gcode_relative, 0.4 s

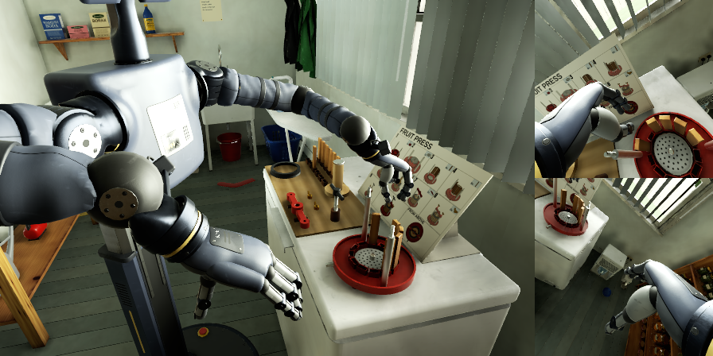R 431 -311 325, 0 0 -100, 87 50 0, 96, tips 15 -12 123, 21 106 124, 4 106 125, -13 107 122, -28 104 102. L 614 238 203, 11 -11 -99, -82 -57 -3, 24, tips 15 -27 125, 24 -66 126, 6 -66 125, -10 -41 62, -21 -39 57. Base. Camera 579 -576 667, -33 82 -46, 93 35 -5

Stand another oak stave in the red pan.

T2 G91 G1 X-33.4 Y70.8 Z47.4 A1.0 B0.7 C-5.1 S24.2
T2 M100 (ring) 0.0 -0.1 2.5
